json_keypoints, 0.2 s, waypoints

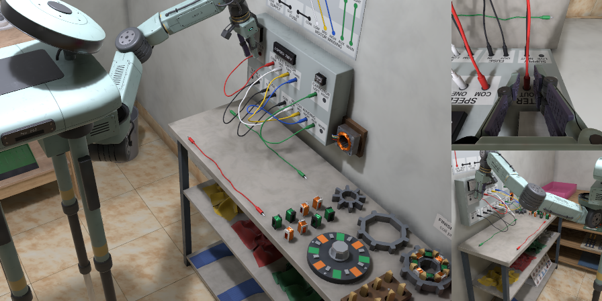R 824 144 293, 34 0 -94, -1 100 0, 23. Base. Camera -186 -1264 1223, 42 66 -62, 85 -53 1
{"arm": {"points": [783.3, 143.4, 405.9, 824.3, 122.3, 293.1, 824.1, 165.0, 293.1]}, "base": [0.0, 0.0, 0.000]}

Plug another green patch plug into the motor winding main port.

{"arm": {"points": [762.6, 124.7, 427.5, 803.4, 104.6, 314.4, 805.4, 147.1, 315.6]}}
